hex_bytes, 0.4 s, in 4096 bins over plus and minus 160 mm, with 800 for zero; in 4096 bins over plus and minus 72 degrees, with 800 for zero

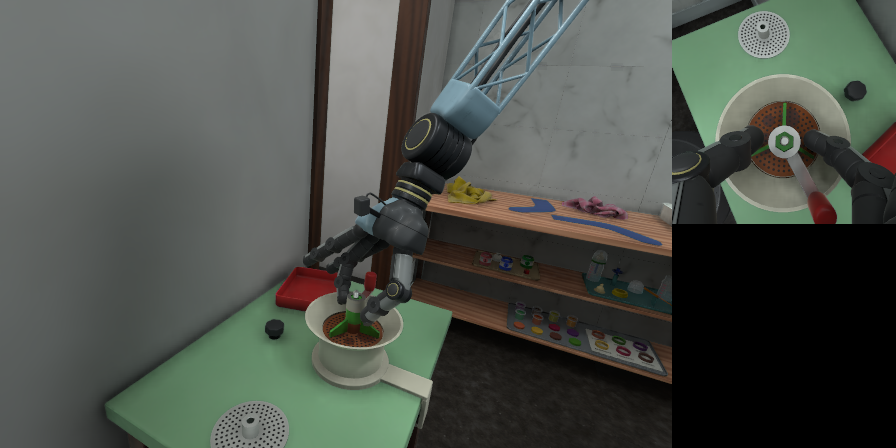R 54 300 490, -40 88 -27, -56 0 83, 41, tips 0 -33 176, 30 125 157, 0 31 178, -30 125 157. Base. Camera 1216, 2 33 94, 100 -6 0

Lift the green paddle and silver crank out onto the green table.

7CA7FA860800800800D118008327FF8008008008007D2800800800800800800800
